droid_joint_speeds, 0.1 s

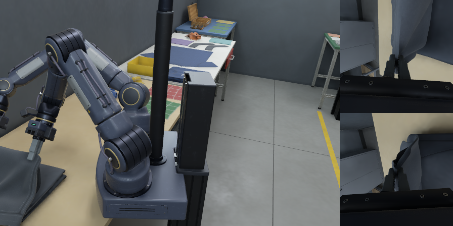R joints 12 53 27 83 -9 34 27, 598 -35 975, 22 59 -78, -27 -73 -63, 7. L joints -46 54 -2 101 -50 72 59, 400 37 975, 21 59 -78, -27 -73 -63, 6. Torso joints 579. Base. Camera 22 1027 1633, -8 -90 -42, -100 5 8

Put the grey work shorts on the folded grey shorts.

[0.26, 0.03, 0.13, 0.12, 0.00, -0.06, -0.27, 0.95, -0.09, 0.23, 0.00, -0.14, 0.06, 0.07, 0.16, 0.97, 0.000, 0.000, 0.000, 0.00]
